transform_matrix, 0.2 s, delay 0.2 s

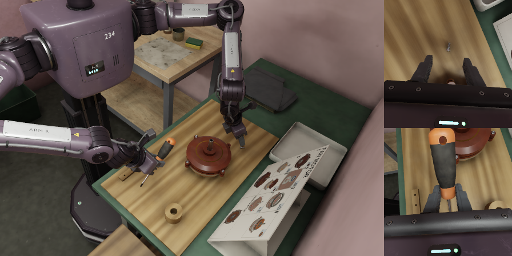R 420 -7 159, -1 67 -75, 100 0 -1, 26. L 505 350 90, 17 34 -93, 90 -44 0, 55. Base. Camera 865 -371 924, -45 53 -72, 70 71 8
right matrix: 0.007 1.000 -0.006 0.420 0.746 -0.001 0.666 -0.007 0.666 -0.009 -0.746 0.159; gripper: 0.026
left matrix: 0.405 0.899 0.167 0.505 0.833 -0.438 0.339 0.350 0.378 0.002 -0.926 0.090; gripper: 0.055
base: 0.000 0.000 0.000

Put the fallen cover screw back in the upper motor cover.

right matrix: 0.005 1.000 -0.005 0.419 0.745 -0.001 0.668 -0.008 0.668 -0.007 -0.745 0.159; gripper: 0.000
left matrix: 0.413 0.892 0.184 0.507 0.816 -0.452 0.361 0.355 0.405 0.002 -0.914 0.083
